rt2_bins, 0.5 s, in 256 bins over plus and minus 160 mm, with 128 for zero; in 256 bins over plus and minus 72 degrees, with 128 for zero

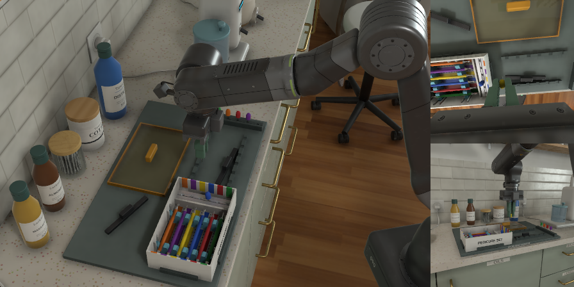R 524 -289 128, 0 0 -100, -45 -89 0, 10. Base. Camera 664 570 1007, -14 -70 -70, -98 19 0

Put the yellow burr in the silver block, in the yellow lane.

0 136 162 120 128 129 129 255 128 128 128
